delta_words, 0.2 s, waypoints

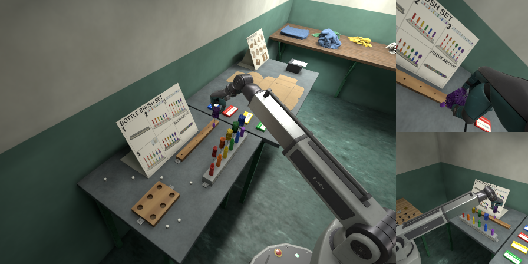R 134 679 944, 0 100 0, -74 0 67, 13, tips 15 22 122, 15 66 123, 7 33 76, -8 29 69, -16 30 60. Base. Camera 874, 4 66 75, 100 -6 0

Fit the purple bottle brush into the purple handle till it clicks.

R right 51 up 18 near 1 tipaway 0 close 13t503529490i504473491m500499496r500499497l500501499 B500500500
